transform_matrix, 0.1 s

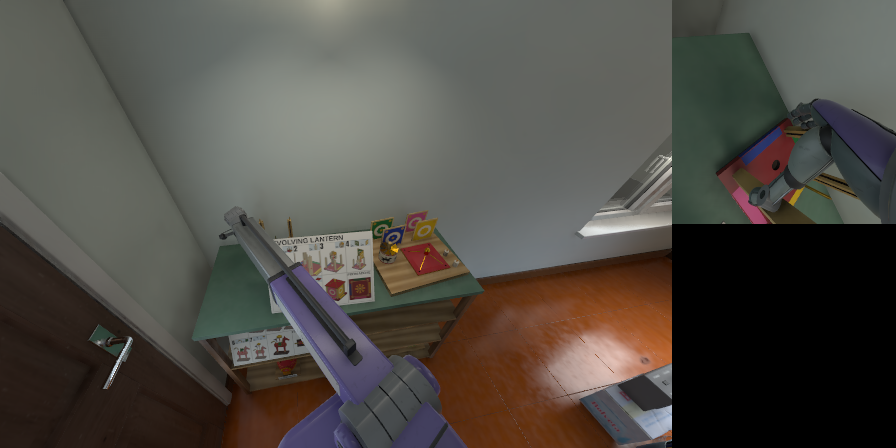R 858 28 97, -30 -21 -93, 95 -15 -27, 93, tips 22 -17 118, 21 111 115, 4 113 118, -12 113 115, -27 111 91. Base. Camera 28 127 860, 64 -42 -64, -55 -84 0
matrix: 0.084 0.951 -0.296 0.858 0.965 -0.152 -0.214 0.028 -0.249 -0.268 -0.931 0.097; gripper: 0.093; thumb: 0.022 -0.017 0.118; index: 0.021 0.111 0.115; middle: 0.004 0.113 0.118; ring: -0.012 0.113 0.115; little: -0.027 0.111 0.091
base: 0.000 0.000 0.000

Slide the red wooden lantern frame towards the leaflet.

matrix: 0.090 0.951 -0.297 0.845 0.966 -0.156 -0.205 0.000 -0.241 -0.268 -0.933 0.094; thumb: 0.009 -0.019 0.117; index: 0.021 0.112 0.114; middle: 0.004 0.114 0.119; ring: -0.013 0.113 0.115; little: -0.031 0.107 0.094
